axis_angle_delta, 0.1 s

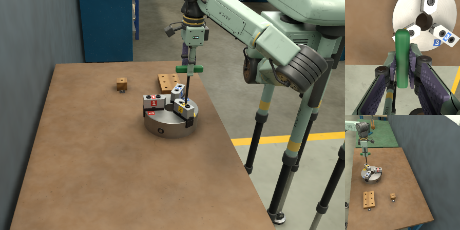R 509 66 1076, 0 0 -100, 1 -100 0, 17. Base. Camera 745 1013 1544, -16 -82 -55, -99 16 5

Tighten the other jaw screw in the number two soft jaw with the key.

position: -0.3 0.3 0.0; rotation: 0.00 0.00 1.00 30.5; gripper: 0.0
base: 0.0 0.0 0.0
